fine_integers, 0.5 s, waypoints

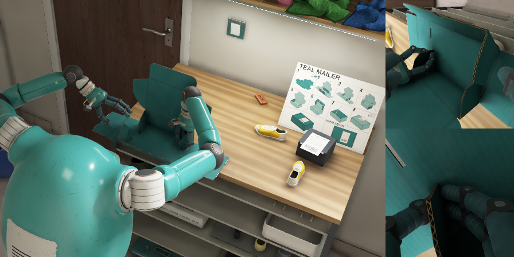R 546 -97 899, -10 6 -99, 50 87 1, 0, tips 0 -17 144, 12 -1 144, -12 1 145. L 421 123 1024, 14 -73 -67, -3 68 -74, 108, tips 0 63 146, 12 -62 147, -12 -62 147. Base. Camera -825 -768 2261, 70 32 -64, 46 -89 6
54558,-9677,89903,-7799,-29292,-528,0,0,-1689,14417,1151,-63,14391,-1151,51,14461,42130,12349,102418,-1316,27716,-12128,10768,0,6298,14605,1152,-6176,14694,-1152,-6184,14686,0,0,0

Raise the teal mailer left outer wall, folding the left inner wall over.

54544,-10048,88307,-7899,-29116,-437,0,0,-1134,14288,1151,-73,14381,-1151,-438,14400,40057,18706,100922,-1922,26279,-14579,12551,0,7462,14553,1151,-7304,14647,-1151,-7312,14639,-3,5,1
